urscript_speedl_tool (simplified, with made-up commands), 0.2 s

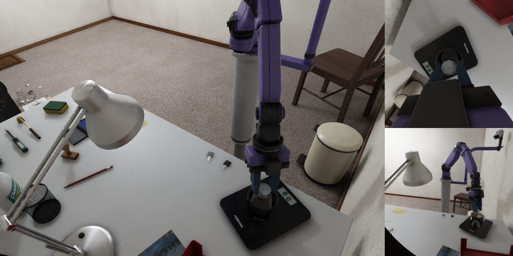R 155 540 357, 3 98 -22, -99 0 -13, 37. Camera 674, -4 67 74, 100 6 0

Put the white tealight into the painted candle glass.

speedl(in_tool([-0.007, -0.002, 0.040, -0.04, -0.05, -0.01]), a=5)
rq_move(160)
